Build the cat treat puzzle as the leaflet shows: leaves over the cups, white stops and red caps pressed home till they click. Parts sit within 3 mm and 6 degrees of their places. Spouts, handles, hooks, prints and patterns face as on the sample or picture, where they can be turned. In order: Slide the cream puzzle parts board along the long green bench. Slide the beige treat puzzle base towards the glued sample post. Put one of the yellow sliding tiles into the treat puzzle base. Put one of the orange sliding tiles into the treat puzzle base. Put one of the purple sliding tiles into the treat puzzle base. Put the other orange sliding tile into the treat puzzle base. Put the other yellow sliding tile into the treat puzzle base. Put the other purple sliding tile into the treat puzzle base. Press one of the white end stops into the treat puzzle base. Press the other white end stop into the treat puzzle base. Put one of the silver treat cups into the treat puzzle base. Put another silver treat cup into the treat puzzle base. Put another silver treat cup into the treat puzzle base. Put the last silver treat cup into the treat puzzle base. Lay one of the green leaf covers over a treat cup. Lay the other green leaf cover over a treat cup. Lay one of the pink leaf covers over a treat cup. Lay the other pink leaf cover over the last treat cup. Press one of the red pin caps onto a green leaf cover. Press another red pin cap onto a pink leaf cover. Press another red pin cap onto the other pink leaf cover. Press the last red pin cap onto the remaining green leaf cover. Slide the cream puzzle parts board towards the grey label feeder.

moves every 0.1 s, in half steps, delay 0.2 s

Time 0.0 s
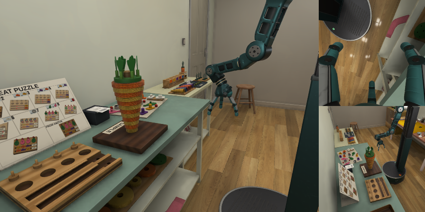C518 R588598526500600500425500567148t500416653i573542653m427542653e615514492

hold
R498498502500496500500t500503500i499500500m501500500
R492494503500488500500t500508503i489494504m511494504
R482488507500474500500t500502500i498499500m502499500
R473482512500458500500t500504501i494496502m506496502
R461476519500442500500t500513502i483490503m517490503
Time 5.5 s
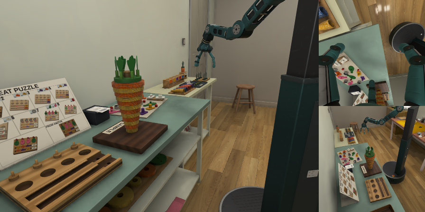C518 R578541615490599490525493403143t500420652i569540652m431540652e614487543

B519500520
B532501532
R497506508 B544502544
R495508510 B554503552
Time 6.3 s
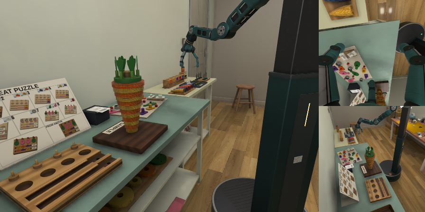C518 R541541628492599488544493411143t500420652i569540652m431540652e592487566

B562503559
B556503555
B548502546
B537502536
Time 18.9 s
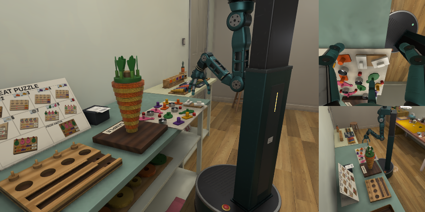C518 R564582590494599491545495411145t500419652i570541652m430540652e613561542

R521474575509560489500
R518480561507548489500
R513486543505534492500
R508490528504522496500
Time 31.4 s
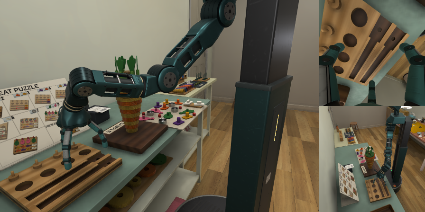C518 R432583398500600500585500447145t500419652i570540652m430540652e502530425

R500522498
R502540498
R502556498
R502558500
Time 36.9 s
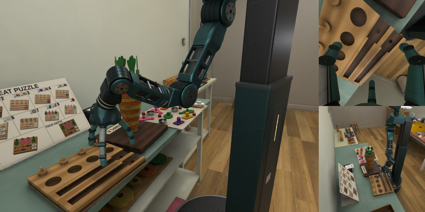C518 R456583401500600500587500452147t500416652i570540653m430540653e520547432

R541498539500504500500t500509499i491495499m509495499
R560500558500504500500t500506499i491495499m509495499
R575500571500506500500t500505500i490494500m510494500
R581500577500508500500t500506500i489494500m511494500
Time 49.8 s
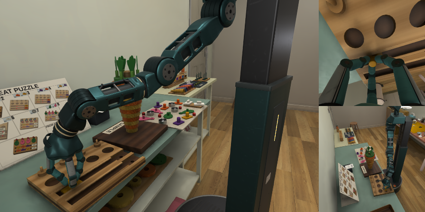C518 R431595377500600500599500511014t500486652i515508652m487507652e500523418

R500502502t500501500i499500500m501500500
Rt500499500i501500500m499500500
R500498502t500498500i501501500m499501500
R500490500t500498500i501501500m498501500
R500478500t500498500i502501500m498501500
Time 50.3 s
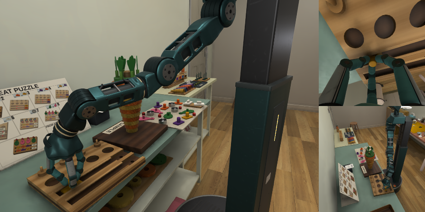C518 R431595377500600500599500511017t500485653i516509653m486508652e500523418

R506462504500502500500t500491500i507504500m493504500
R519444515500504500500t500490500m493504500
R540442529500510500500i504502500m494504500
R567460548500516500500t500497500
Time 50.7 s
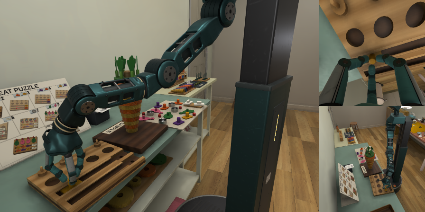C518 R432590378500600500599500510028t500478653i520512653m482511652e503528420

R586482560500520498500
R591494568500522498500
R591500570502524498500
R589502572502524498500
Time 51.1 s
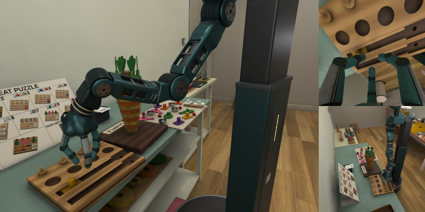C518 R446582388500600499600500499036t500473653i523513653m477513652e516544429

R587502574502524498500
R583502577502526498500
R579502579502526498500
R578500583502528498500
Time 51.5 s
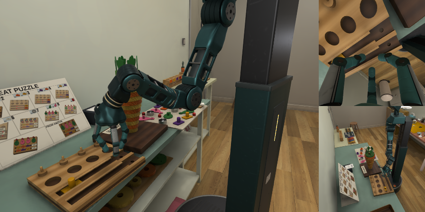C518 R464582403500600499598500482036t500473653i523513653m477513652e530554439

R574500585502528500500
R570502589502530500500
R564502594502532498500
R559502596502536498500
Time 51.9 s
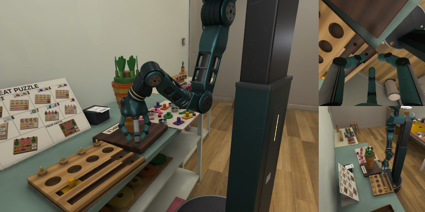C518 R480582420499600499593500463036t500473653i523513653m477513652e543560450

R551502601502538498500
R545502603502540498500
R539500606502542500500
R531500606502542500500
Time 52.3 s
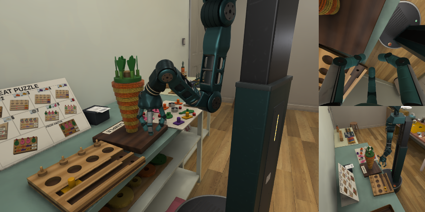C518 R492582440500600499580500441036t500473653i523513653m477513652e554562460

R525500609502542500500
R520502611502544500500
R514502611502542500500
R510500614502540500500
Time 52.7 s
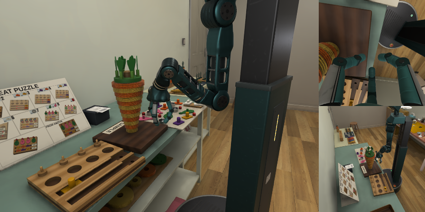C518 R498582463500600499559499419036t500473653i523513653m477513652e562561463

R508500614502536500500
R508500614502534500500
R508500614502530500500
R508500616502524500500
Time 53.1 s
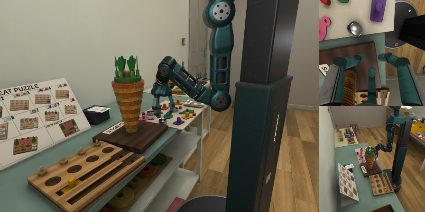C518 R501582486500600499534499406036t500473653i523513653m477513652e560562461

R510502616502520500500
R512502613504518498500
R514500615504516500500
R516500615502514500500
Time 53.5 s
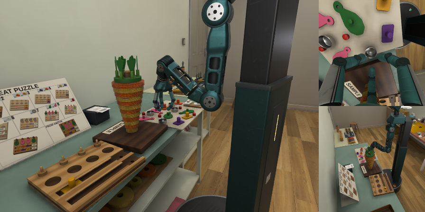C518 R503582509500600499517499402036t500473653i523513653m477513652e552561465

R522500613502512500500
R524498613502512500500
R528498612502510500500
R531500610502510500500
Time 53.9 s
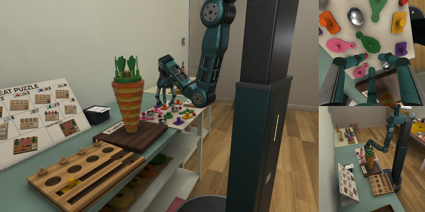C518 R508583532500600499507499400036t500473653i523513653m477513652e546560475

R533500608502508500500
R535500606502508500500
R539498606502508500500
R543500603502510500500
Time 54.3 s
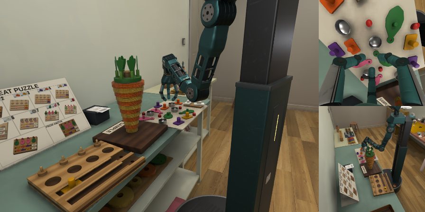C518 R514582555500600499501499400036t500473653i523513653m477513652e542556489

R547500603502508500500
R549502601502508500500
R544512591502508500500
R537532576502508500500
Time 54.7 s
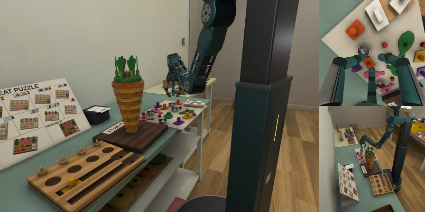C518 R523583576500600499495499400036t500473653i523513653m477513652e543549504

R526542552
R512540527
R503526508
R500512500
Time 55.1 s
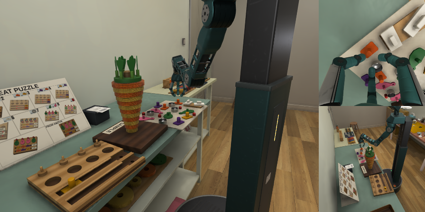C518 R530589590500600499490499400036t500473653i523513653m477513652e545545511

hold
hold
hold
hold
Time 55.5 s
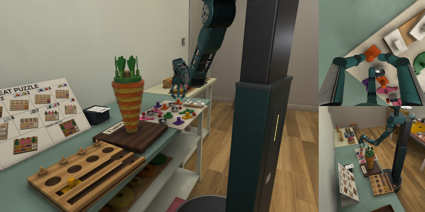C518 R531591591500600500490500400036t500473653i523513653m477513652e545545510

R498500500
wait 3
R498510500t500505500i495497500m504498500
R498522502
R498530500t500505500m504498500
R498526502t500505500i495497500m504498500
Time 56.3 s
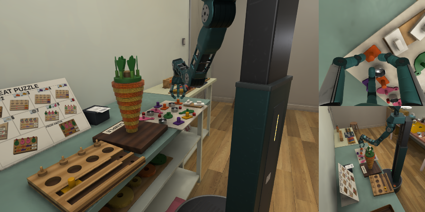C518 R530593591500600500490500400032t500476653i521512653m479512652e545546510

R498518500t500505500i495497500m504498500
R500508500t500505500i495497500m504498500
Rt500505500i495497500m504498500
Rt500505500i495497500m504498500
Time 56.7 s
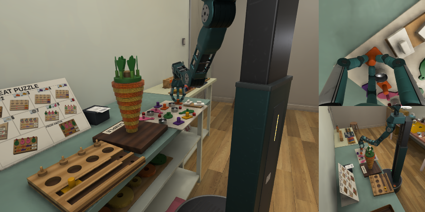C518 R530597591500600500490500400020t500482653i515509653m483510652e545546510

Rt500503498i495497497m504498498
R500500500t500510495i487493492m512493493
R500488500t500516491i480489486m519489487
R498470498t500517490i479488485m521488486
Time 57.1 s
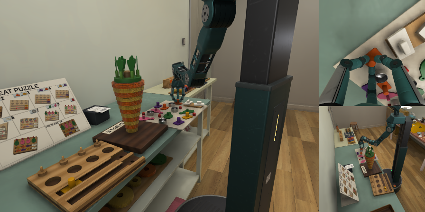C518 R530597591500600500490500400015t500485653i513507653m485509652e545546510

R495444488i479488486m520488487
R488428473t500516491
R478438443500496500500
R466460416500494500500
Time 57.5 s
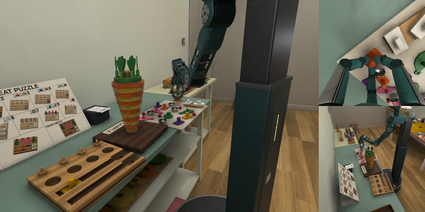C518 R529587589500600500490500400013t500485652i512507652m486508652e544546509

R461482398498494500500
R459494393498496500500
R461502390498496498500
R460502388498496498500
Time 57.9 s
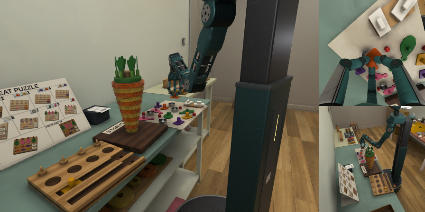C518 R522582570500600501494501400013t500485652i512507652m486508652e543553497

R463502390498494500500
R465502390498494500500
R466502388498494500500
R468502388498494500500
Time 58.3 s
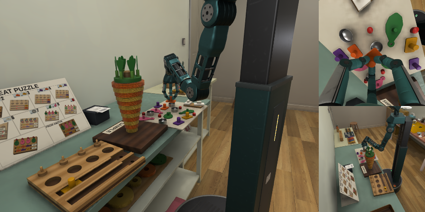C518 R514582547500600501498501400013t500485652i512507652m486508652e544558481

R470500388498492500500
R472500388498492500500
R474500387498488500500
R478502387498486500500
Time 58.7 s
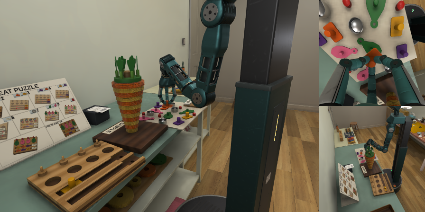C518 R508582524500600501503501400013t500485652i512507652m486508652e549561469

R480502385498482500500
R482502385498480500500
R484500385498474500500
R486500385498470500500
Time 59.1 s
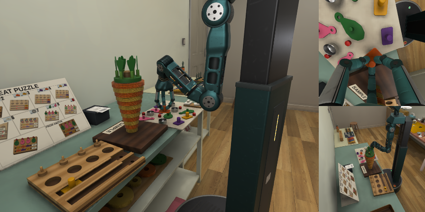C518 R503582500500600501515501401013t500485652i512507652m486508652e557562462

R486500387498466500500
R486502385498460500500
R484502385498454500500
R482502385498452500500
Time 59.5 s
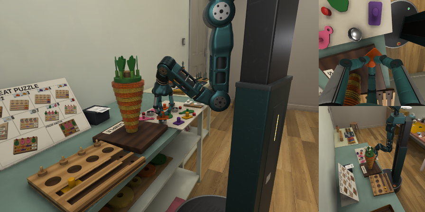C518 R501582476500600501538501407013t500485652i512507652m486508652e562561462

R478500385498450498500
R474500385498448498500
R466500388498448500500
R460502388496450500500
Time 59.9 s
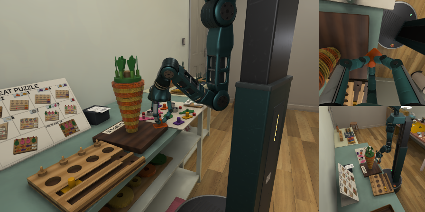C518 R497582453500600501567501426013t500485652i512507652m486508652e558562462

R451502393498454500500
R443500396498460500500
R435500400498464500500
R430502409498468500500
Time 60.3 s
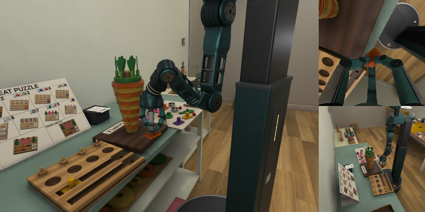C518 R488582431500600501587500452013t500486652i512507652m486508652e547561455

R432512420498474500500
R441524432498480500500
R463530458498488500500
R483528481498494502500
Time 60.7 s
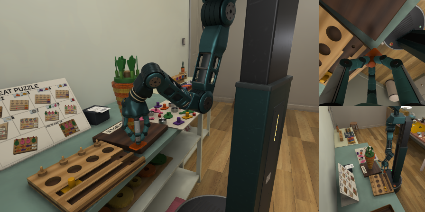C518 R475585414501600501595499469013t500486652i512507652m486508652e536557445

R494518496
R498508500
hold
hold
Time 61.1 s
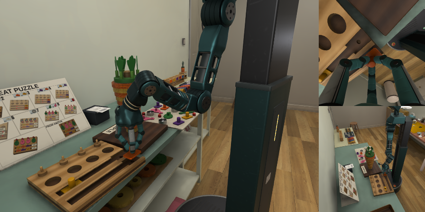C518 R472589411500600500596500472013t500486652i512507652m486508652e536557445

R500506500504502506500
R502514500511504513500
R506520500513502515500
R506518498509500513500
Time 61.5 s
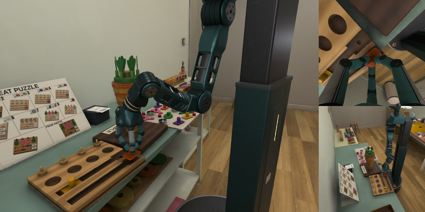C518 R472590411496600503595505470013t500486652i512507652m486508652e538558445

R508514495505500510500
R508508493502500504500
R502506498496500494500
R496508502491500487500
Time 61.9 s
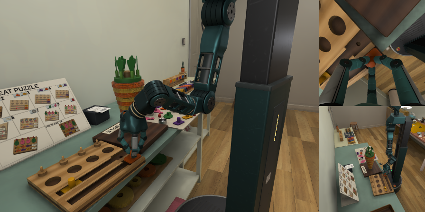C518 R473593411489599508595513471013t500485652i512507652m486508652e541559446

R492510505489500485500
R490510501489500485500
R487506491
R483502479
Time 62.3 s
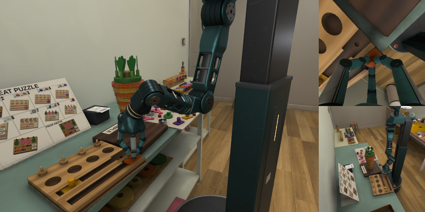C518 R472595411499600501595502470013t500486652i512507652m486508652e538558446

R471500460
R460500443
R451500429
R449500427
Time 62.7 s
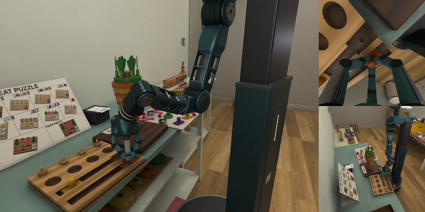C518 R467595403500600500595500470013t500486652i512507652m486508652e532555440

R447500425
R449500425
R449500425
R449500427
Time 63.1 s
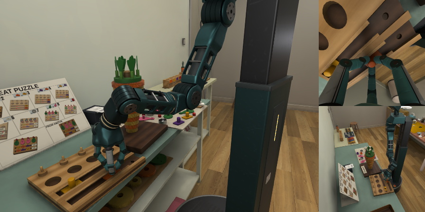C518 R456595388500600501595500470013t500486652i512507652m486508652e520545427

R451500433
R458500441
R469500456
R480502473
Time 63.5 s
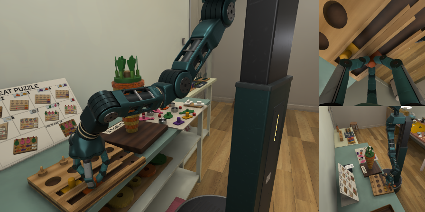C518 R446595373500600500595500470013t500486652i512507652m486508652e509529414

R491502487
hold
hold
hold
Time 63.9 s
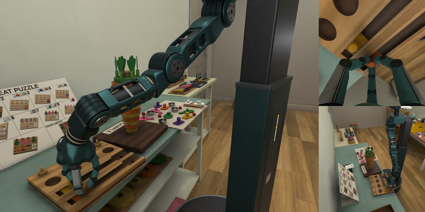C518 R443595369500600500595500470013t500486652i512507652m486508652e505519409

hold
hold
R502502502
hold
hold
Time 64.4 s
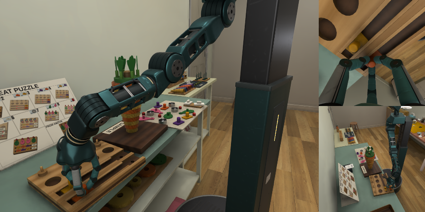C518 R443595370500600500595500470013t500486652i512507652m486508652e505519409

R502502500
hold
Rt500513493i482491489m517489489
Rt500506497i492496496m508495496
Rt500499500i501500500m500500501
Rt500499500m499500500
R500498500t500499500i501501500m499501500
R500488502t500498500i501501500m498501500
